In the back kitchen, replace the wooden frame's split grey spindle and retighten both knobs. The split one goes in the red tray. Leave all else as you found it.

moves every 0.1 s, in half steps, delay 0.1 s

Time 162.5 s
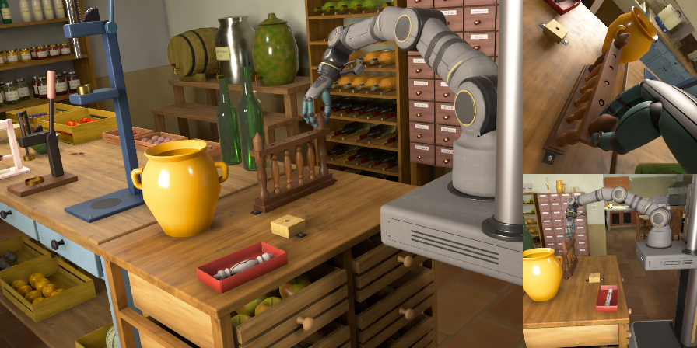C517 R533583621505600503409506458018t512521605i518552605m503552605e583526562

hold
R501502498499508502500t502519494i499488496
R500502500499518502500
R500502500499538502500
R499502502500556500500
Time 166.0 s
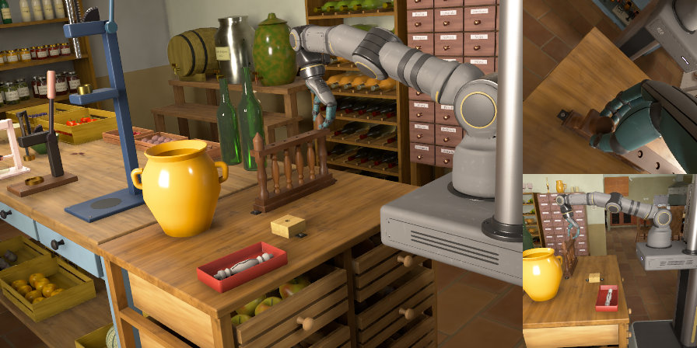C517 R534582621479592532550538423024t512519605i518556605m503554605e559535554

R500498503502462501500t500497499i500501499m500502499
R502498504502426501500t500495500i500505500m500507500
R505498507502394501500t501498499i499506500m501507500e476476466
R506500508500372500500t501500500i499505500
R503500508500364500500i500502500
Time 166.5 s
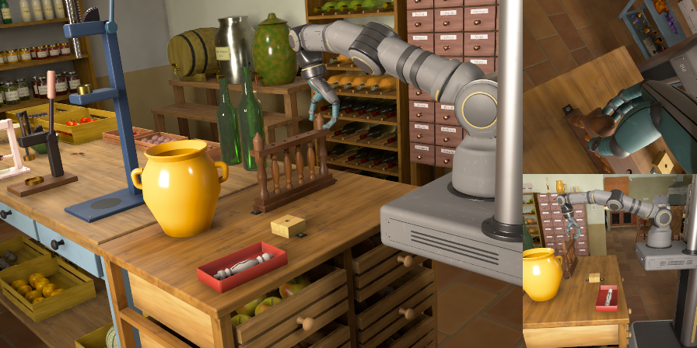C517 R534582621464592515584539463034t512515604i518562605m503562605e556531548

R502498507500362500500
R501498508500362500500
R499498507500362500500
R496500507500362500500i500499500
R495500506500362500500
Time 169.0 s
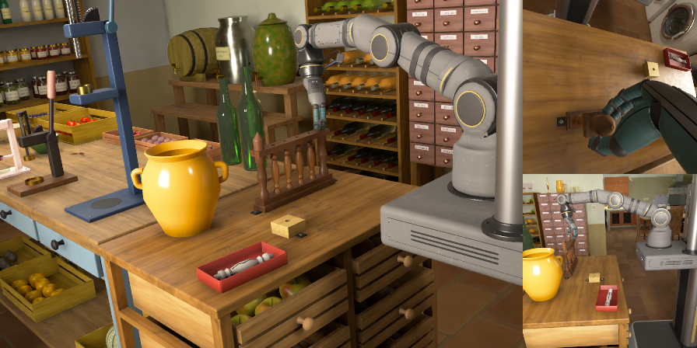C517 R533582621495592539510539409034t513516605i518562605m504562605e569532559

R503498500
hold
R502500501500498500500
hold
hold
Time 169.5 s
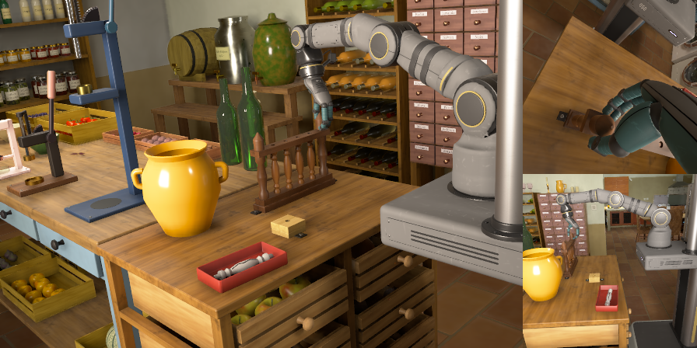C517 R533582621487592537529539413034t513516605i518562605m504562605e569532559

Rt500503500i500498501m500498501
R500500500500502500500t500505500i500496501m500496501
Rt500505500i500496500m500495500
R500500500500504500500t500505500i500494500m500494500
Rt500501500i500497500m500499500
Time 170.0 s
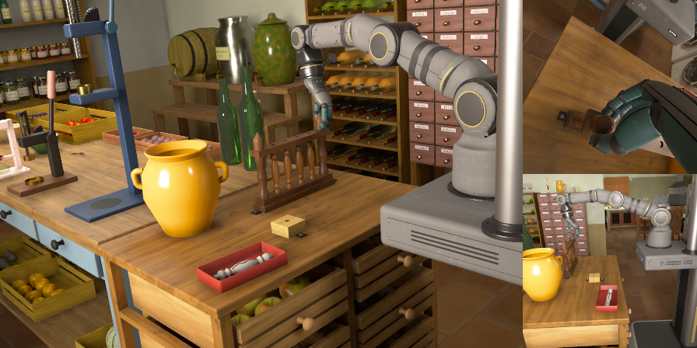C517 R533582621488592537528539412025t513520605i518558606m504558605e569532559

R500498500500506500500t501509498i499493498m500498499
R500498500500518500500t501518494i499488496m500496498
R499500502500538500500t502524491i499484494m500493497
R496500499500574500500t502523492
R494498500500606500500t503523492i499484495m500493498
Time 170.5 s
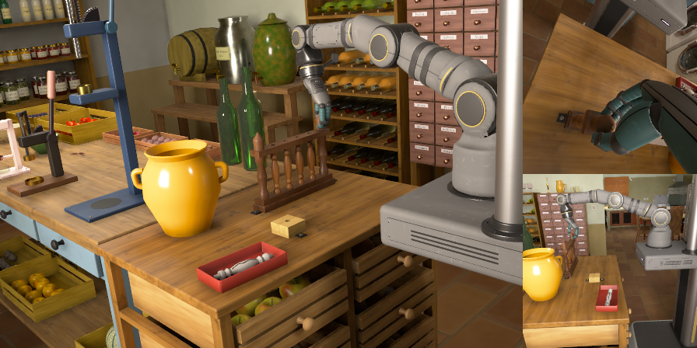C517 R533583621499592539501539408021t512522604i518556605m503556604e569533559

R493498502500628500500t502520494i499486496m500494499
R492498503500634500500t502516495i499489497m500496499e508474491
R493498505500636500500e506462484
R492498506501638498500i500489497
R493498508501638498500
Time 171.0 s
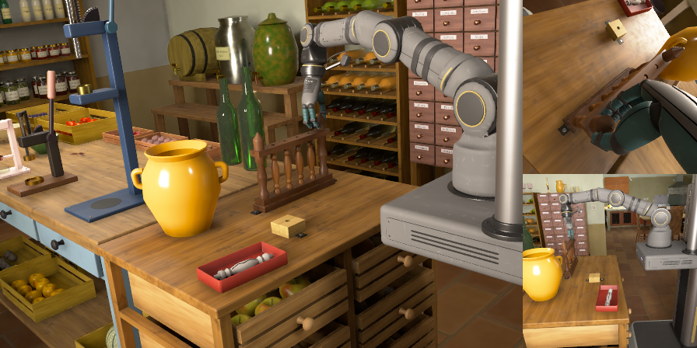C517 R533582621531592523427539443021t512522604i518556605m503555605e571528558

R496498507501638498500
R498498509500638500500
R501498508500638500500t502518495i499488497
R501498508500636500500t502517496i499489497
R503498508501636498500t502518495
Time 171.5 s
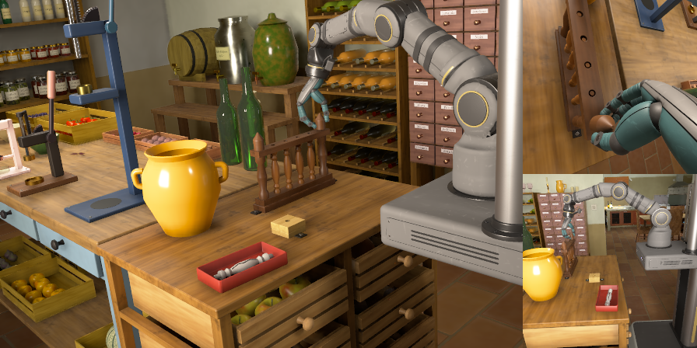C517 R533583621536592484415539535021t512522604i518556606m503555605e570519551

R505498507501636498500t502516496
R506498505501638498500t503517495
R507500504500638500500t503519494i499488496
R509498502500638500500t502514496i499491497m501497499e458508472
R509498502498638499500t503515496i499490497
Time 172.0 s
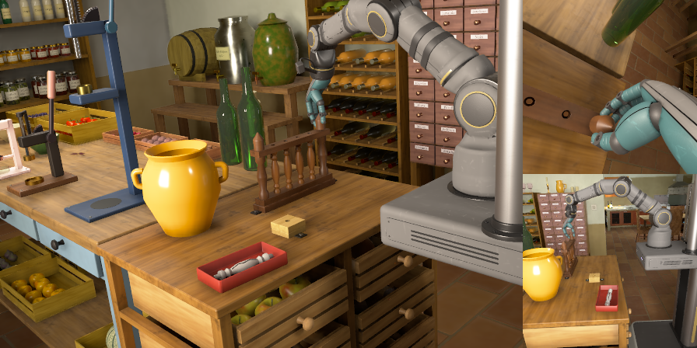C517 R533583622504592461487539591021t512522605i518556605m503555605e564516544

R508498499498638499500t502513496i499491497
R507498498498638499500t503514496
R508498497501638498500t503517495i499489497m500496499
R507498495500638500500t503521493i499486496m500494498
R505498494500638500500t504524492i499484495m500493498
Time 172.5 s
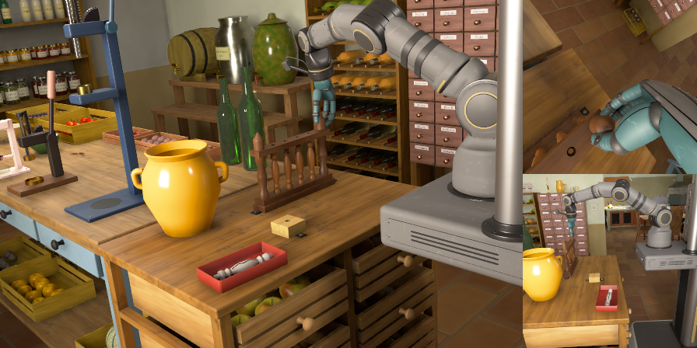C517 R533583621469592477573539556022t512522604i518556605m503556605e557522542

R504498493497638500500
R502498494498636499500t504522492
R501500493497636500500t504521493i499486495
R498500493499638502500t503519494i499487496m501494498
R498500493499638502500t503517495
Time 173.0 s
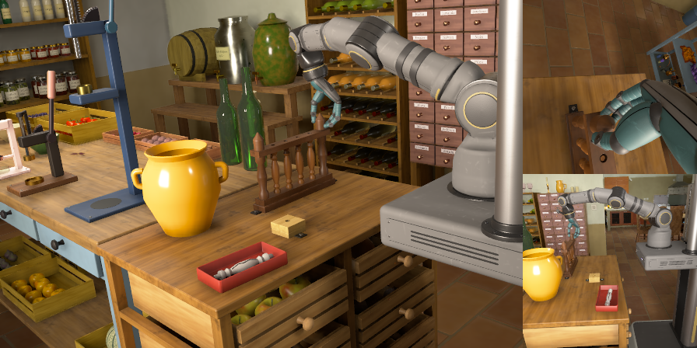C517 R533583621464592515585539465021t513522604i518556606m503556605e556531548

R497500495499630502500t503516495i499488496m500495498
R498500496499590502500t503515495i499489496
R498500499499546502500i499489497
R500498500t502515496i499490497m500496499
hold
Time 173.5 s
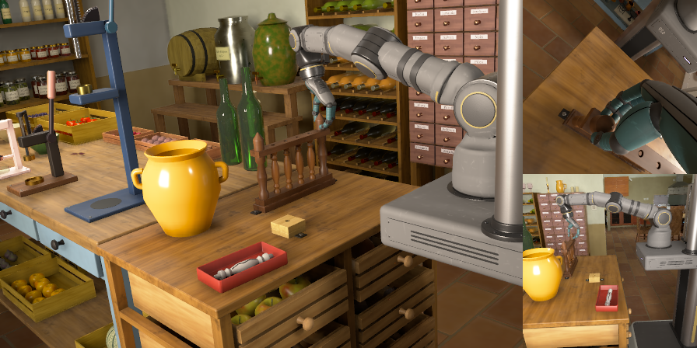C517 R533583621479592533550538422021t513522604i518556605m503555605e559535553

Rt502516496i499489497
Rt502513497i500491498m501497499
Rt500504499i500497499m500499499
Rt500499500i500501500m500501500
R502498501502498501500t500499500i500501500m500502500
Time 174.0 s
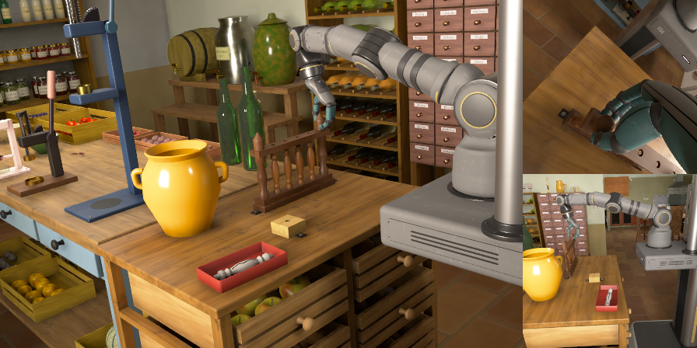C517 R533583621479592532550538422023t513521605i518557605m503556605e559535554

R502498501502494501500t500498500i500502500m500502500
R502498501500480500500t500498500i500502500m500503500
R503498503500462500500t500496500i500504500m500504500
R505498504500426500500
R506498505502394501500t500498500e476472466
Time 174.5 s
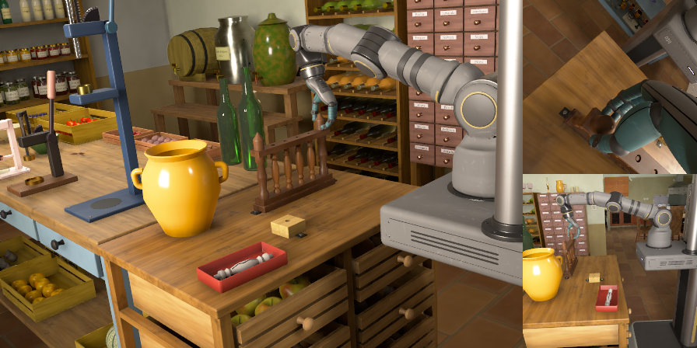C517 R533582621472592527565539435031t513517605i518561606m503560605e558533552

R505498507500372500500e477468459
R503498508500366500500m500501501e482468460
R502500507500362500500
R499500507500362500500m500501500
R499500507500362500500
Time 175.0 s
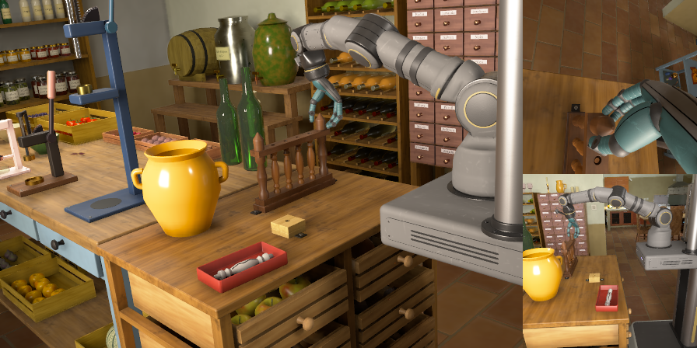C517 R534583621461592491590540520033t513517605i518562606m503562606e555526544

R496498507500362500500
R496498507500362500500
R495498506502362501500
R495500503502364501500
R493500502502364501500
